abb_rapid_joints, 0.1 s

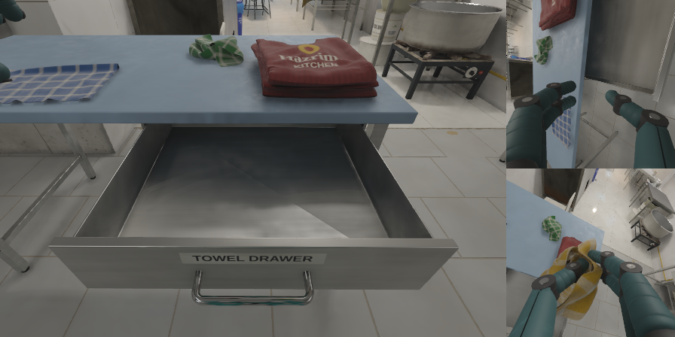R joints 112 46 -50 77 58 -94 109, 618 -127 1382, 82 -4 -57, 26 -87 42, 0, tips 0 -9 146, 12 4 148, -12 6 147. L joints 27 13 11 140 25 -114 17, 435 230 1003, 68 -19 -71, -73 -6 -68, 40, tips 0 29 146, 12 -28 147, -12 -28 146. Torso joints 488. Base. Head 0 40. Camera 193 -1 1055, 76 0 -64, 0 -100 0
T_ROB_R: MoveAbsJ [112.4,45.9,-49.7,76.9,57.6,-94.2,109.1], vmax, fine, tool0;
T_ROB_R: g_MoveTo 0.0;
T_ROB_R: Set_thumb [0.0,-9.3,145.8];
T_ROB_R: Set_index [11.5,4.2,147.6];
T_ROB_R: Set_middle [-11.5,5.6,146.9];
T_ROB_L: MoveAbsJ [26.7,13.4,10.5,139.9,25.2,-114.2,16.7], vmax, fine, tool0;
T_ROB_L: g_MoveTo 39.8;
T_ROB_L: Set_thumb [0.0,29.1,145.5];
T_ROB_L: Set_index [11.5,-27.7,146.8];
T_ROB_L: Set_middle [-11.5,-27.7,146.5];
Set_torso [488.4];
Set_base [0.0,0.0,0.0];
Set_head [-0.1,40.1];

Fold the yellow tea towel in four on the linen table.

T_ROB_R: MoveAbsJ [112.5,45.9,-49.8,76.8,57.6,-94.3,109.2], vmax, fine, tool0;
T_ROB_R: g_MoveTo 0.5;
T_ROB_R: Set_thumb [0.0,17.7,129.8];
T_ROB_R: Set_index [11.5,-17.9,135.2];
T_ROB_R: Set_middle [-11.5,-15.3,135.8];
T_ROB_L: MoveAbsJ [26.6,13.4,10.6,139.9,25.2,-114.2,16.6], vmax, fine, tool0;
T_ROB_L: g_MoveTo 40.0;
T_ROB_L: Set_thumb [0.0,28.4,145.5];
T_ROB_L: Set_index [11.5,-27.9,146.8];
T_ROB_L: Set_middle [-11.5,-27.2,146.4];
Set_base [1.1,25.6,0.0];
